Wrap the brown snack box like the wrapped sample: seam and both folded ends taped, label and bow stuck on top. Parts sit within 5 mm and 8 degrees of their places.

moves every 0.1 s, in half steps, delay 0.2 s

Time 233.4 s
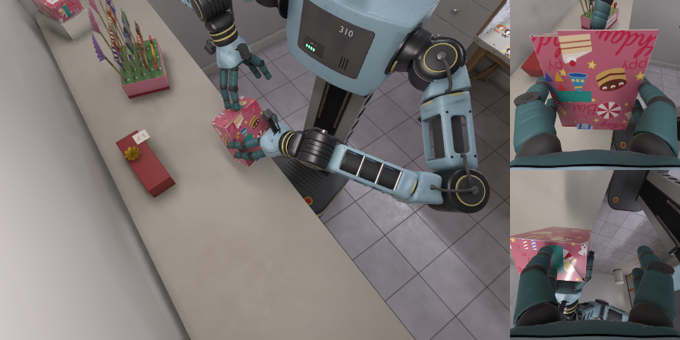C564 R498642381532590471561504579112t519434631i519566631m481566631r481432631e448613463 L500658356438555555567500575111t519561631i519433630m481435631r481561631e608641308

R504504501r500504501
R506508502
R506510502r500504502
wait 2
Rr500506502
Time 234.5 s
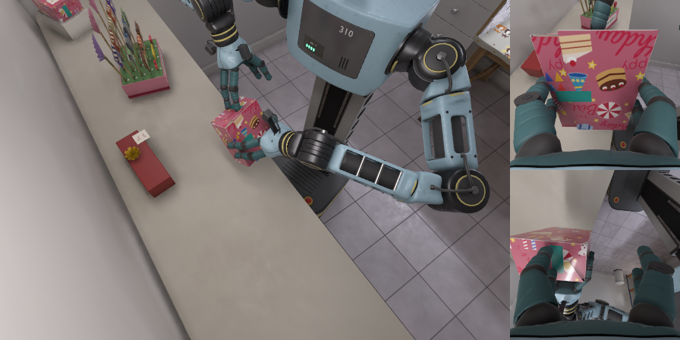C564 R498643381531590471561504579112t519434631i519566631m481566631r481432631e448613463 L500658356438556555567500575111t519561631i519433630m481434631r481561631e608641308

R493480508
R493480508
Rr500501500
Rr500499499
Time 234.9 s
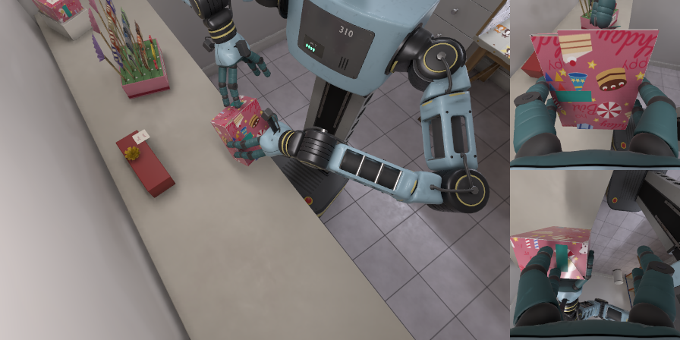C564 R497640382532591472561503580112t519434631i519566631m481566631r481438633e448612463 L500658357438555555567501575111t519561631i519433630m481434631r481561631e608640308

Rr500498499
Rr500497499
Rr500497499
Rr500496499
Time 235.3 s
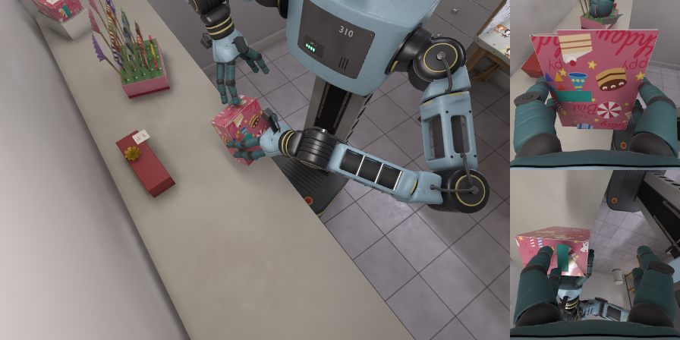C564 R496639382532591472560503580112t519434631i519566631m481566631r481438632e448612464 L500658357438555555567500575111t519561631i519433630m481434631r481561631e608640308

hold
Rr500497499
hold
hold
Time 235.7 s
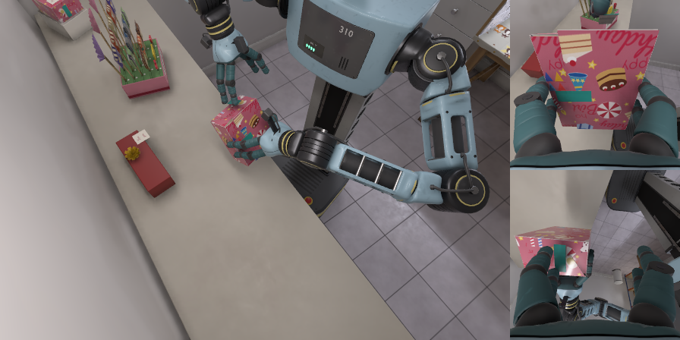C564 R496639382532591472560503580112t519434631i519566631m481566631r481434631e448612464 L500658357438555555567500575111t519561631i519433630m481434631r481561631e608640308

hold
R499490504491484508500 L496502499505492489500
R493482508485468516500 L490508497513484477500
R488476511479456523500 L485512495519476466500
